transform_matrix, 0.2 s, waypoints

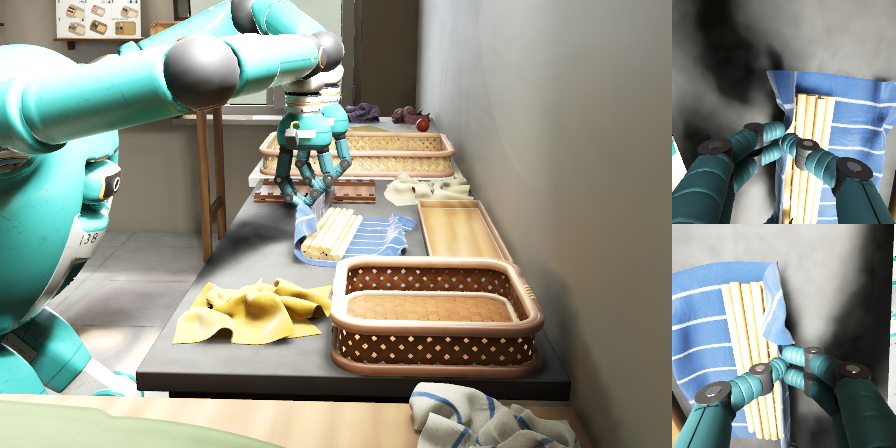R 506 -33 78, 1 -1 -100, -99 15 -1, 0, tips 0 -5 142, 12 7 144, -12 6 144. L 529 93 79, 0 0 -100, 99 -15 0, 0, tips 0 6 143, 12 -7 145, -12 -9 146. Base. Camera 609 -1269 391, -4 96 -27, 100 4 0
right matrix: -0.145 -0.989 0.010 0.506 -0.989 0.145 -0.005 -0.033 0.004 -0.010 -1.000 0.078; gripper: 0.000; thumb: 0.000 -0.005 0.142; index: 0.012 0.007 0.144; middle: -0.012 0.006 0.144
left matrix: 0.149 0.989 0.004 0.529 0.989 -0.149 -0.004 0.093 -0.003 0.005 -1.000 0.079; gripper: 0.000; thumb: 0.000 0.006 0.143; index: 0.012 -0.007 0.145; middle: -0.012 -0.009 0.146
base: 0.000 0.000 0.000

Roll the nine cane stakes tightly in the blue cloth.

right matrix: -0.146 -0.989 0.012 0.510 -0.989 0.146 -0.006 -0.034 0.004 -0.013 -1.000 0.083; thumb: 0.000 0.005 0.137; index: 0.012 -0.001 0.141; middle: -0.012 -0.001 0.141
left matrix: 0.149 0.989 0.005 0.533 0.989 -0.149 -0.003 0.092 -0.002 0.005 -1.000 0.085; thumb: 0.000 -0.006 0.137; index: 0.012 0.002 0.141; middle: -0.012 0.001 0.141
